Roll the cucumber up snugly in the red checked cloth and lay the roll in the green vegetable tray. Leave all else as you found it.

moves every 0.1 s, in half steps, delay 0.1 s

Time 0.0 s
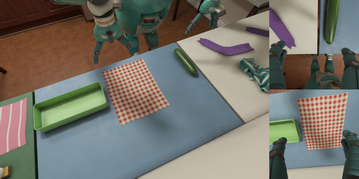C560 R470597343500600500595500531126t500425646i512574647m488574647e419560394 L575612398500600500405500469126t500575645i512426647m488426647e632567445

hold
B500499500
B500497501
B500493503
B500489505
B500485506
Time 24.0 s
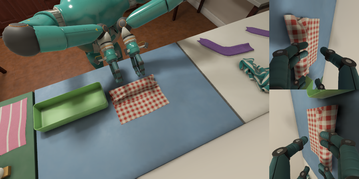C560 R472633337532555423479584551028t500477646i512522646m488522647e414566330 L497633347531555423521417449028t500523645i512478646m488478646e546576412

R512510472 L511512474e499506496
R515500459500500500500 L517502459e498500499
R519498451 L522496450500500500500e501500502
R526496441 L526494441e501498502
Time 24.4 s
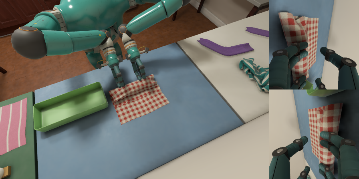C560 R474635330532552421481585549028t500477646i512522646m488522646e411567329 L499635341532553421520415451028t500523645i512478646m488478646e546577411

R528496433 L530494436
R529498429 L531498432
R529502429i500502501 L529502429m500499501
R530510427m500503501 L529506429e491508487
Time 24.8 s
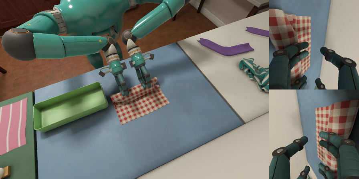C560 R480633316532553421481585549025t500477646i512519646m488519646e405568328 L505634327532553421520415451027t500523645i512479646m488479646e545578411

R528514429i500504501m500504501 L529508431e488508484
R524516436 L527506439e488510484
R520518443i500507502m500506502 L524508449
R514518456i500508502m500507502 L517508459
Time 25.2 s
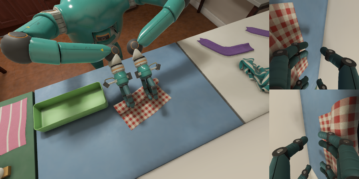C560 R486633303532553421481585549024t500477646i512517646m488518646e405570327 L511635313532553421520415451028t500523645i512478646m488478647e543580407

R509520465i500509502 L513506466
R507520473m500506501 L509502473
R506518477i500509501m500506500 L508504477
R502518484 L506502485
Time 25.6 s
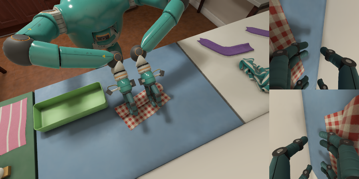C560 R489634296532553422481585550027t500477646i512520647m488521647e405571326 L513636306532553421520415451028t500523645i512478646m488478647e541582405

Ri500508501e504500501
R496512501i500506500
hold
Rm500502500
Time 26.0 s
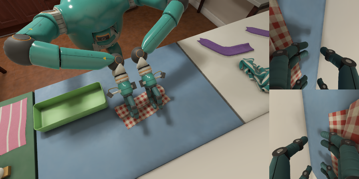C560 R490635294532553422480585550030t500477646i512523647m488523647e406571327 L514636305532553421520415451028t500523645i512478646m488478647e541583405

Ri500505500
Rm500501500
R498506501i500504500 L501494498
R501490498 L501476498e497480503
R498476508498496499500m500500499 L497464512500496500500e500472508
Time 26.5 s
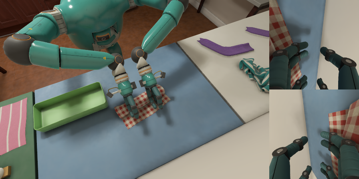C560 R490634294531554422480584550030t500477646i512523647m488524647e405570327 L514635305532553421520415451028t500523645i512478646m488478647e541581406

R486468536498490499500i500501500m500498500 L482466545500490500500e501470511
R474472566498484499500i500497500 L467478576500486500500e501472511
R467486584498482499500i500496500m500498500 L459490592500482500500e497478505
R468498580498482499500i500496500 L461502589500482500500e496486501
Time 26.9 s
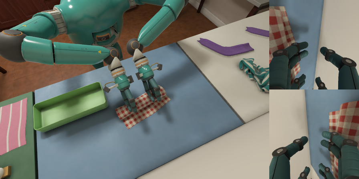C560 R486629303538553424476585547030t500477646i512525647m488523647e399566327 L510629316537553424523415453028t500523645i512478646m488478647e541575408

R475516562500486500500 L470516573500486500500e491496494
R486528536500490500500 L483528547502490501500
R500532508 L496534514502494501500
R510528484 L509530488
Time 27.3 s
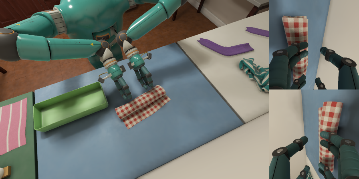C560 R482632315545552428472585544028t500477646i512522647m488522647e398568327 L505633329544553428528415455028t500523645i512478646m488478647e540576406

R519512468 L519514470
R526500459 L526500459
R531494453 L531496453e497502497
R535496445 L537496446e499504498
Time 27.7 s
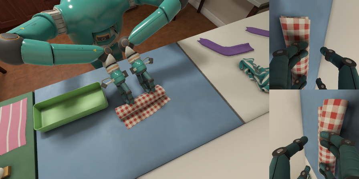C560 R486634308545552428472585544028t500477646i512521647m488522647e399569326 L509635322545553428528415455028t500523645i512478646m488478647e540578405

R539496440 L539494440e495504495
R540498436 L542498437m500499500
R541506432i500502500 L542504435
R541512434i500503500m500503501 L542512437
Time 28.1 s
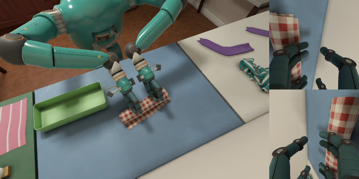C560 R494632295545552428472585544025t500477646i512519646m488519646e402571326 L517633309545553428528415455026t500523645i512480646m488480646e539580404

R539514438i500504501 L539514440m500497500
R533518447i500505501m500505501e529514501 L535514447i500497501e486518482
R526516457i500505501m500505501 L528512458e484512483
R522516465i500506501m500505501 L524514465i500496501m500496500
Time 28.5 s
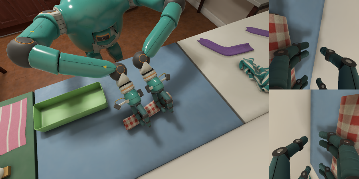C560 R502634282545552428472585544026t500477646i512519646m488520646e408573326 L525635297545553428528415455026t500523645i512480646m488480646e535584400

R518514472m500505501 L520512472m500496501
R514512477i500505501 L514510477
R510508484 L510506484
R506498491500500500500 L508494494
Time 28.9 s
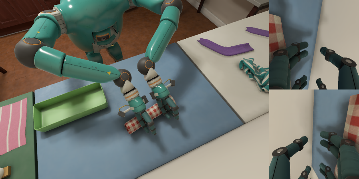C560 R506635276545553428472585544029t500477646i512523647m488523647e411575326 L528636291544553428528415455028t500523645i512478647m488478647e533586398

R504480501504500501500 L509474505
R504472507511500507500i500501500m500501500 L517462521
R504478518519500513500i500498499m500498499 L531466548i500501500m500502500
R503490526526500517500i500497499m500497499 L542476567e557470557
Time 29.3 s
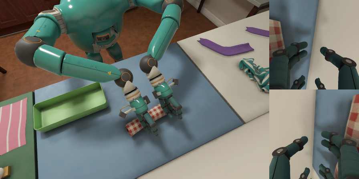C560 R506631277543559431469581549031t500477646i512525647m488524647e413571328 L531630294544553428528415455029t500523645i512477647m488476647e539582403

R502496530530500519500 L548480575e558470563
R502498530532500519500 L546480575e554472568
R504498530532500519500 L545480572
R504500530532500521500 L541482565
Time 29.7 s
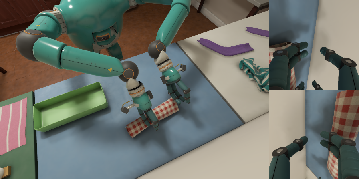C560 R507630283534578447459563566028t500477646i512522646m488522646e417569330 L541626310544553428528415455028t500523645i512478647m488478647e551576418

R504502530532500521500 L532488552
R502500530532500521500 L522492535
R503500528532500521500 L510496515
R503500528530500519500
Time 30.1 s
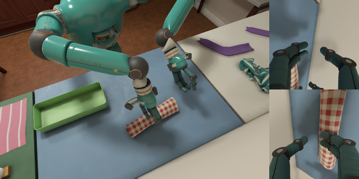C560 R507631290521592467451539578028t500477646i512522646m488522646e426573333 L548623319544553428528415455028t500523645i512478647m488478647e556575426

R503502526528500518500
R502502523526500517500
R503502519519500513500
R501500511512500508500
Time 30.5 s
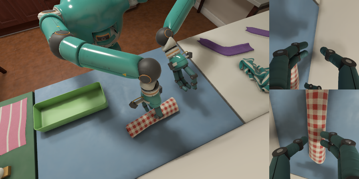C560 R508631296508599487447515584028t500477646i512522646m488522646e437578338 L548623319544553428528415455028t500523645i512478647m488478647e556575426

R499500504
hold
hold
hold
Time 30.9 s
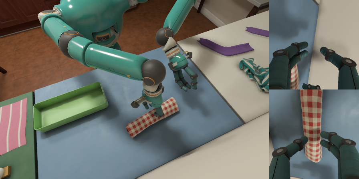C560 R508631297506599491447511584028t500477646i512522646m488522646e439579339 L548623319544553428528415455028t500523645i512478647m488478647e556575426

hold
hold
L500502500
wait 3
R503512495498502499500t500493500i500507500m500507500
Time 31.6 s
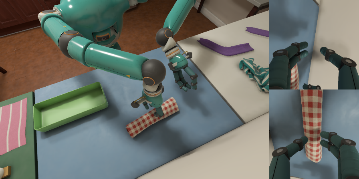C560 R508631297506599491447511584028t500477646i512522646m488522646e439578339 L548623319544553428528415455028t500523645i512478647m488478647e556575426

R507524489495504497500t500485500i500515500m500515500
R507532489495504497500t500480500i500521500m500521500
R505532491e498508499
R503536495498500499500
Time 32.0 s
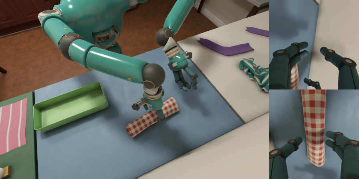C560 R509637295508599488449515585065t500458646i512540647m488540647e439581338 L548623319544553428528415455028t500523645i512478647m488478647e556575426

R502536499
R500536500
R498532499t500499500
R498526499
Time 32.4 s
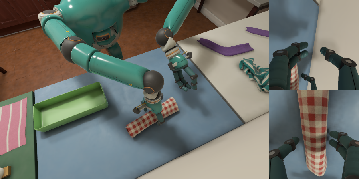C560 R509645295508599487449515585071t500456646i512544646m488544646e438584337 L548623319544553428528415455028t500523645i512478647m488478647e556575426

R500522500
R502512501
hold
hold
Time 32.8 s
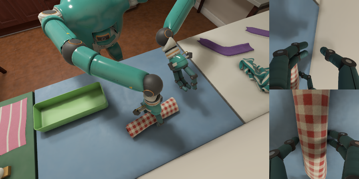C560 R509648295508599487449515585072t500455646i512544646m488544646e438585337 L548623319544553428528415455028t500523645i512478647m488478647e556575426

R500502500t500504500i500496500m500496500
R500504500t500512500i500488500m500488500
Rt500512500i500488500m500488500
Rt500512500i500488500m500488500
Rt500512500i500488500m500488500
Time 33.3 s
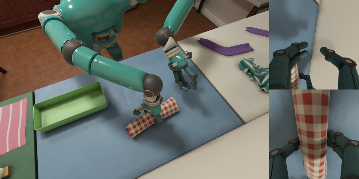C560 R509648295508599487449515585048t500467646i512532647m488532647e438586337 L548623319544553428528415455028t500523645i512478647m488478647e556575426

Rt500505499i500497500m500497500
Rt500514496i500490498m500490498
R500498500t500523493i500484496m500483496
R500484500t500524492i500482495m500482495
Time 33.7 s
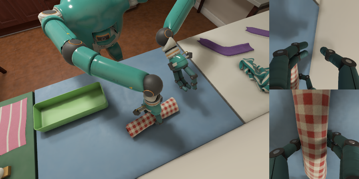C560 R509648295508599487449515585044t500469646i512531647m488530647e438586337 L548623319544553428528415455028t500523645i512478647m488478647e556575426

R498464501
R497436505
R494418509500502500500
R485408510e486446505
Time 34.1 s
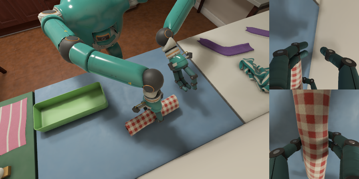C560 R508637296508599487450515585043t500470645i512530647m488530647e437580337 L548623319544553428528415455028t500523645i512478647m488478647e556575426

R470414511502502501500e471444498 Le499494498
R441444511503504503500e432450477
R411476513503504503500t500506499i500494499m500494499e399456460
R395496513506504502500t500514496i500488497m500488497e382464460
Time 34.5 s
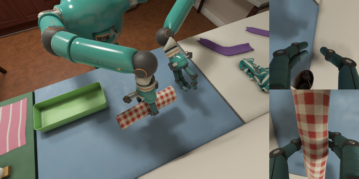C560 R497625299506599488451514586044t500470645i512531647m488530647e424569333 L548623319544553428528415455028t500523645i512478647m488478647e555574426

R393498514506504502500t500522493i500482495m500482495
R393498515505506503500
R393498515505506503500
R393498513505504503500
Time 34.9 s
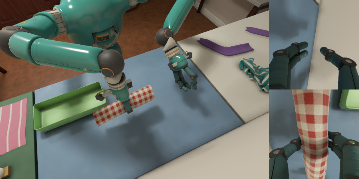C560 R474625302505599491455510589043t500470645i512530647m488530647e399565328 L548623319544553428528415455028t500523645i512478647m488478647e555574426

R391498512505504503500e399492500
R393498514505504503500e403494507
R393498514505506503500e399500512
R393500514505506503500e403508515
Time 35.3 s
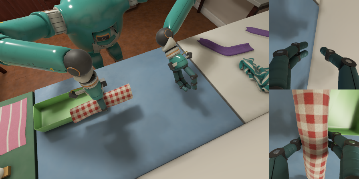C560 R450625305503600494458506590043t500470645i512530647m488530647e377564329 L548623319544553428528415455028t500523645i512478647m488478647e555574426

R395496513505504503500e403512521
R393498513505504503500e406518526
R393498513505504503500e409520531
R397498512503504503500
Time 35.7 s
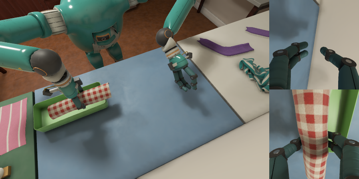C560 R427625308501600497461503592043t500470645i512530647m488530647e356568335 L548623319544553428528415455028t500523645i512478647m488478647e555574426

R404500511503504503500
R429508510503504503500
R457516505
R483514502
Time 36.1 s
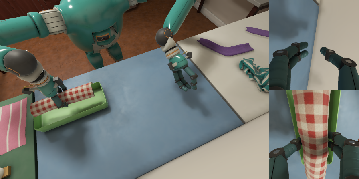C560 R411627310500600499463501593043t500470645i512530647m488530647e343573341 L548623319544553428528415455028t500523645i512478647m488478647e555574426

hold
R500500500
hold
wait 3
R500518500502502501500
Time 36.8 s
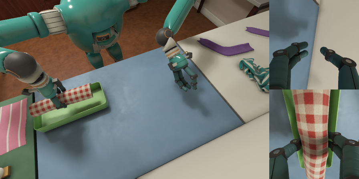C560 R411628310500600499463500593043t500470645i512530647m488530647e343573341 L548623319544553428528415455028t500523645i512478647m488478647e555574426

R500538500
R500556500501500498500
R500562500
R499558502
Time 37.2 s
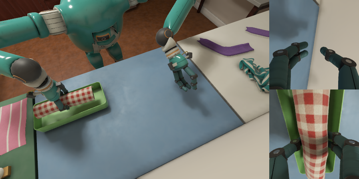C560 R411637310500600500463500593043t500470645i512530647m488530647e343575341 L548623319544553428528415455028t500523645i512478647m488478647e555574426

R500546500
R500532500
R500522500
R500512500
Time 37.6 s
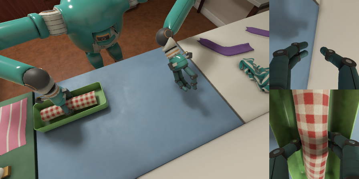C560 R411646310500600500463500593043t500470645i512530647m488530647e343577340 L548623319544553428528415455028t500523645i512478647m488478647e555574426

hold
hold
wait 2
R500502500t500519494i500485496m500485496
Rt500509498i500494499m500494499
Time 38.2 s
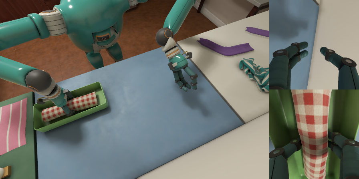C560 R411647310500600500463500593043t500470645i512530647m488530647e343577340 L548623319544553428528415455028t500523645i512478647m488478647e555574426

Rt500496500i500504500m500505500
R499498502t500491500i500508500m500508500
R499488502t500490500i500509500m500509500
R500478500t500493500i500506500m500505500
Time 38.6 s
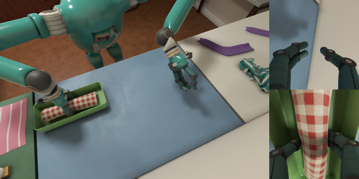C560 R411647310500600500463500593054t500464645i512535647m488535647e343577340 L548623319544553428528415455028t500523645i512478647m488478647e555574426

R500464500t500498500i500502500
R500452500
R500442500t500501500
R500434500
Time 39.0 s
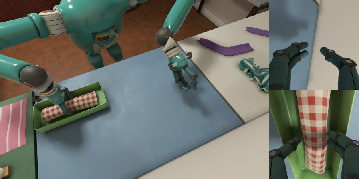C560 R411639310501600500463500593061t500460645i512539647m488538647e342576341 L548623319544553428528415455028t500523645i512478647m488478647e555574426

R501428498
R500426500
R500442500
R500460500
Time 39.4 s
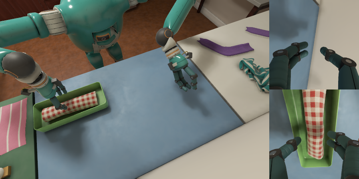C560 R411624310501600500463500593061t500461645i512539647m488538647e343574341 L548623319544553428528415455028t500523645i512478647m488478647e555574426

R500480500
hold
hold
hold
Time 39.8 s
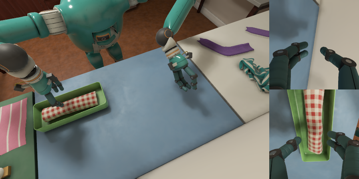C560 R411620310501600500463500593061t500461645i512539647m488538647e343573341 L548623319544553428528415455028t500523645i512478647m488478647e555574426

hold
hold
hold
hold
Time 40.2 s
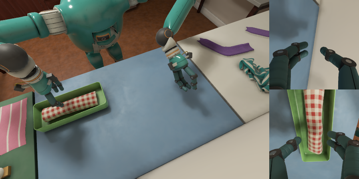C560 R411620310501600500463500593061t500461645i512539647m488538647e343573341 L548623319544553428528415455028t500523645i512478647m488478647e555574426

hold
hold
hold
hold
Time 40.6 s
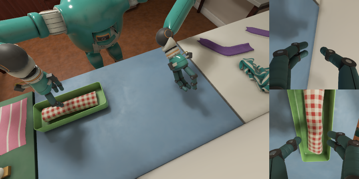C560 R411620310501600500463500593061t500461645i512539647m488538647e343573341 L548623319544553428528415455028t500523645i512478647m488478647e555574426

done
